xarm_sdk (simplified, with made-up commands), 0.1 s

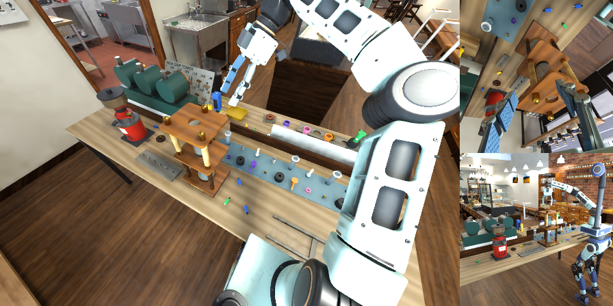R 396 406 436, -39 34 -86, -66 -75 0, 76. Base. Head 30 52. Camera -15 173 713, 54 31 -79, 49 -87 0
arm.set_servo_cartesian([396.4, 406.5, 436.2, -179.8, 31.0, -41.1])
arm.set_gripper_position(466)
base.move(0.0, 0.0, 0.0)
head.move(29.6, 51.8)

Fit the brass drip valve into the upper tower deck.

arm.set_servo_cartesian([426.6, 376.6, 421.2, -179.7, 27.5, -40.1])
base.move(0.0, 0.1, 0.0)
head.move(29.5, 51.8)
